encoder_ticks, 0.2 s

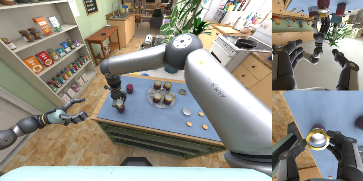R joints 107 -12 -116 77 -64 22 -157, 497 124 1012, 1 0 -100, 93 -37 1, 60, tips 0 -39 144, 23 33 146, 0 39 147, -23 32 146. L joints 79 105 -121 120 15 51 -30, 393 298 1115, 44 -90 -2, 90 44 1, 84, tips 0 51 145, 23 -50 146, 0 -50 147, -23 -50 147. Torso joints 818. Base. Camera 133 5 1543, 67 0 -74, 1 -100 0
3268,1906,730,2929,1315,2300,262,60,0,-39,144,23,33,146,0,39,147,-23,32,146,2946,3238,669,3414,2214,2631,1706,84,0,51,145,23,-50,146,0,-50,147,-23,-50,147,818,0,0,2048

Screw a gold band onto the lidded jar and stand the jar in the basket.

3249,1901,717,2922,1326,2287,262,45,0,-11,138,23,19,143,0,22,144,-23,18,143,2946,3238,669,3414,2215,2631,1706,84,0,51,145,23,-50,146,0,-50,147,-23,-50,147,818,0,0,2048
